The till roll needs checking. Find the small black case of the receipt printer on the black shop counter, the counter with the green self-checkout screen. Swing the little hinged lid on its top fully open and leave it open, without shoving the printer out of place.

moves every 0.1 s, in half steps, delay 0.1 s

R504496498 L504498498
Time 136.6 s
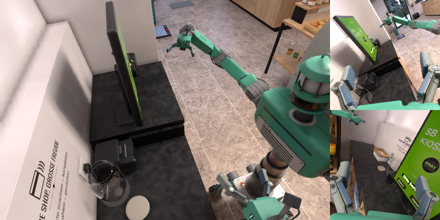C547 R507634474475507403404487523116e580688538 L539630308477507597593531520116e636637247

E509503
E533510
E567520
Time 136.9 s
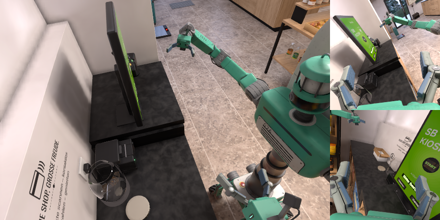C547 R507634473475507403404487523116e580688538 L539630308477507597593531520116e636637247

E601530
E626538
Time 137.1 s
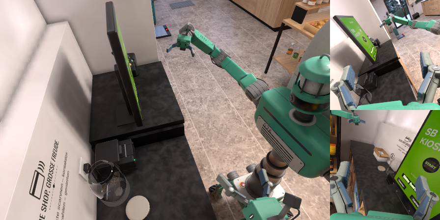C547 R507634473475507403404487523116e580688538 L539630308477507597593531520116e636637247

E637541
E633540
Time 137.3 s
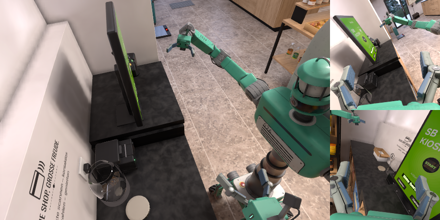C547 R507634473475507403404487523116e580688538 L539630308477507597593531520116e636637247

E613533
E579523
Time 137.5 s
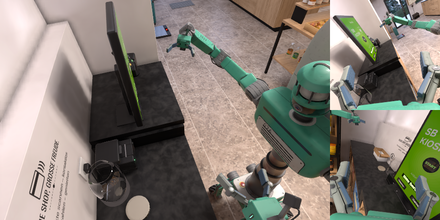C547 R507634473475507403404487523116e580688538 L539630308477507597593531520116e636637247

hold
hold
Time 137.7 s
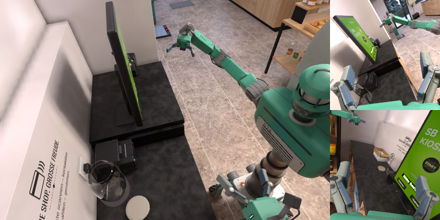C547 R507634473475507403404487523116e580688538 L539630308477507597593531520116e636637247

hold
hold
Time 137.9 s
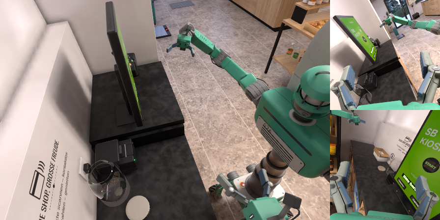C547 R507634473475507403404487523116e580688538 L539630308477507597593531520116e636637247

hold
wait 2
B500496500
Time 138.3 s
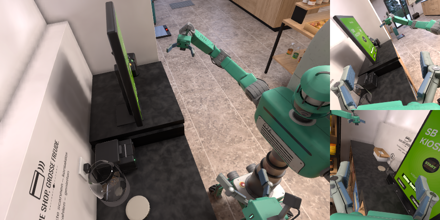C547 R507634473475507403404487523116e580688538 L539630308477507597593531520116e636637247

B499485500
B498474500
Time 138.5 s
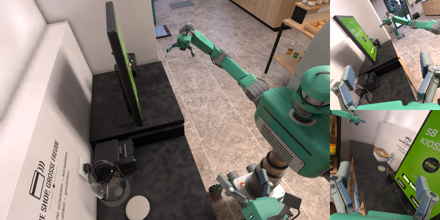C547 R507634473475507403404487523116e580688539 L539630308477507597593531520116e636637247

B497472500
B498481500
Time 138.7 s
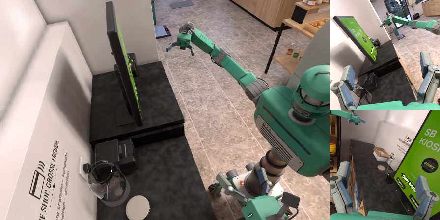C547 R506633475475508403404486523116e579688543 L539631310477506597593531520116e635637252

B500494497
B502502489
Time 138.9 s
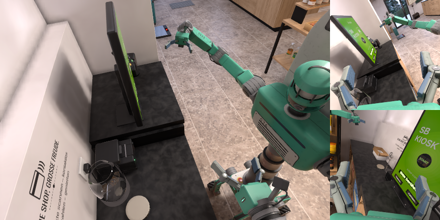C547 R504634485475507403404487524116e578688548 L537630319477508597593531519116e633637257

B503506479
B504506469
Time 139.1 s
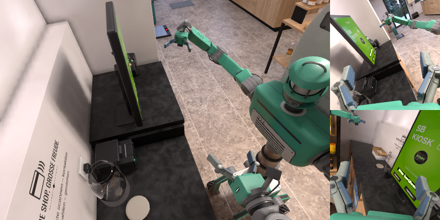C547 R504635488474506404404487525116e580688549 L535630322478508597593531518116e632637257

B506506458
B507505449
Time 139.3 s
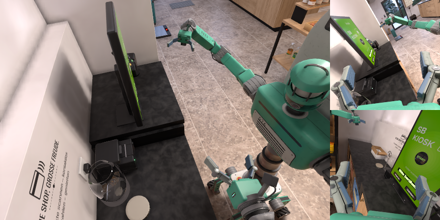C547 R511633488469507405406486530116e590688550 L531631321484506598594531514116e621638255

B509505441
B510506434
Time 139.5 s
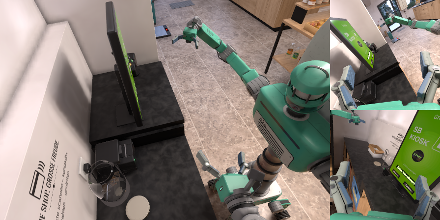C547 R517634497462507408408487537116e602688552 L525631329491507599595531506116e608637256

B511508427
B511510423
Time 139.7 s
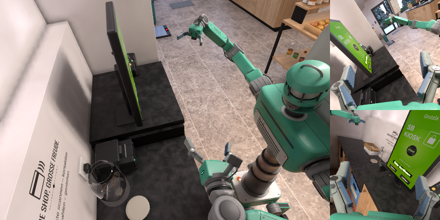C547 R523634506455507411411487544116e609688553 L519630337499507600595531499116e600637257

B511511419
B511511416
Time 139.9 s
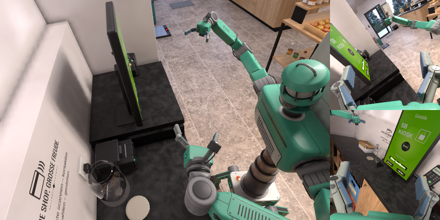C547 R537634518443507418418487556116e633688552 L510630351513507599594531486116e575637261

B512510415
B513510416
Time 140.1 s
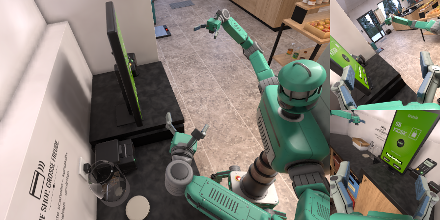C547 R548634524436507424424487563116e642688550 L505630360522507597592531477116e566637264

B512509418
B511509420
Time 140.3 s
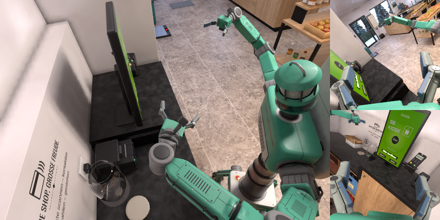C547 R562634531427507432432487572116e659688546 L500630374533507594589531466116e548637271

B511508425
B510509430
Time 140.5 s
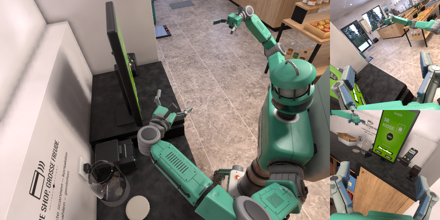C547 R577634537420507441441487579116e675688540 L497631388544507590584531456116e533637280

B509508437
B508507445
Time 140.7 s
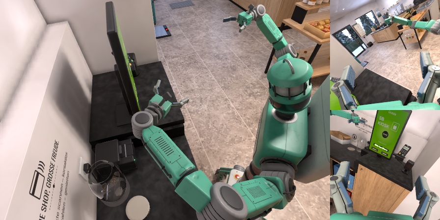C547 R593634541413507452451487586116e694688529 L495630403555507583578531446116e515637293

B507505454
B505504463
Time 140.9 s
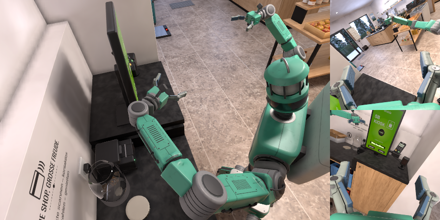C547 R603634542409507458458487590116e702688524 L495630412561507579574531440116e507637300

B503503473
B502502484
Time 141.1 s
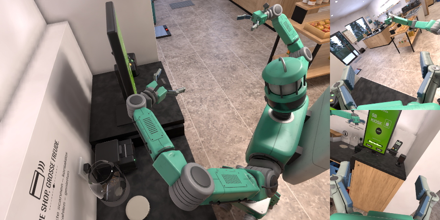C547 R608634542408507462461487591116e705688522 L495630417564507576571531437116e505637303

R501496496
hold
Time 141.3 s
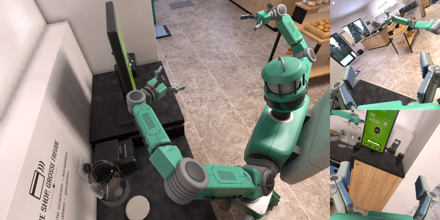C547 R612634542407507464464487592116e708688519 L496630420566507575570531435116e502637306

hold
hold
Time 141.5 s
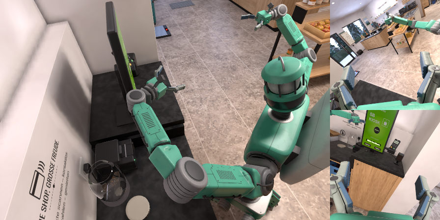C547 R613634542407507465464487592116e708688519 L496630421566507575570531435116e502637306

L498510484495500507460
L491526469488502516460
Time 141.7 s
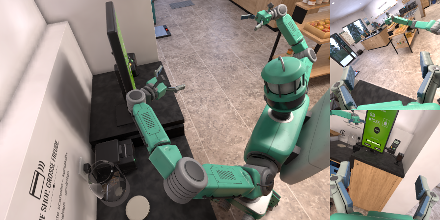C547 R613634542407507464464487592116e708688519 L496630420566507575570531435116e502637306

L484548446480502529460
L477568427472502539500
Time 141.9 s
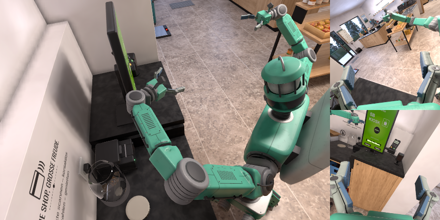C547 R612634542407507464464487592116e708688519 L495634417566516573567532433116e503636303

L469584414465504546460
L461594407461504550476
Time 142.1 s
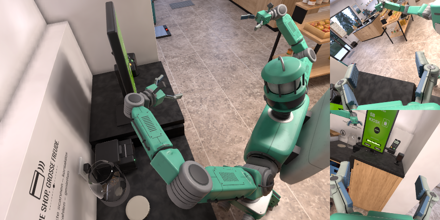C547 R612634542407507464464487592116e708688519 L493640411564528572563534430095e505636301

L453598408460504553500
L446598411460504555500
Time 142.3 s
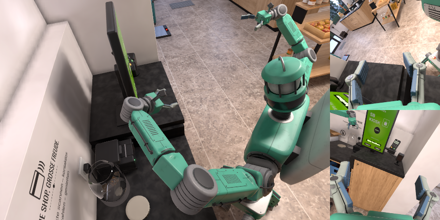C547 R612634542407507464464487592116e708688519 L488652400556553564555535424071e509633296

L437596419460506555500
L428594424458506555500e513484506
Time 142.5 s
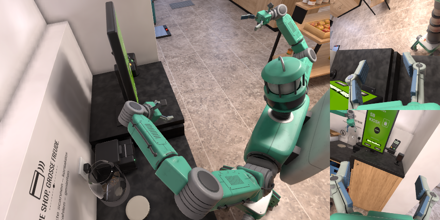C547 R612634542407507464464487592116e708688519 L482663391545570555547534418071e511632295

L415592434458504553500
L405590446460504553500
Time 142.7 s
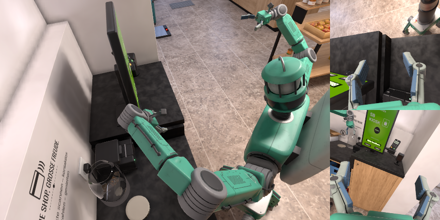C547 R613634542407507464464487592116e708688519 L476670385535582546541531414071e512631295

L393582460460504555500
L387572473460504555500
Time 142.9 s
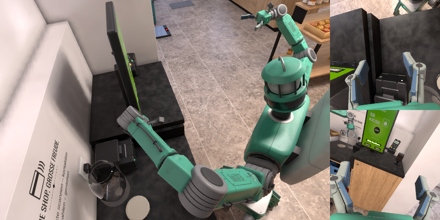C547 R612634542407507464464487592116e708688519 L467680380520592534535525410071e512630297

L385560489460504555500e489482585
L389550501464504552500
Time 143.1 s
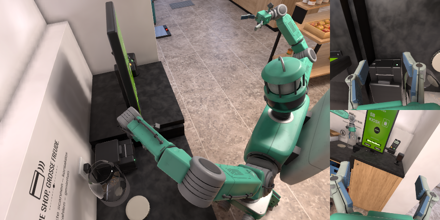C547 R612634542407507464464487592116e708688519 L455687377502598520530518406071e512627304

L400536509467504546500
L419524511474502538500
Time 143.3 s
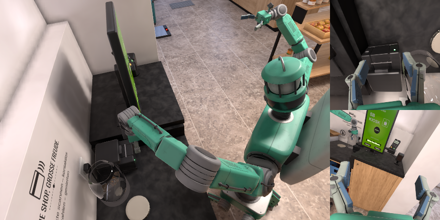C547 R612634542407507464464487592116e708688519 L441694377481598504525509404071e510626317

L443514511480502529500
L465506507489502520500
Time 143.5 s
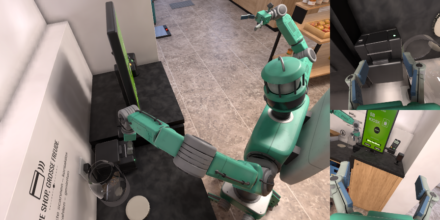C547 R612634542407507464464487592116e708688519 L435696378473596497524503403071e510625321

L483502505494502511500
hold
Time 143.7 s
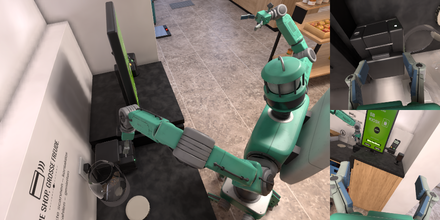C547 R612634543407507464464487592116e708688519 L431697379466594492523500403071e510625326

L500498498
hold
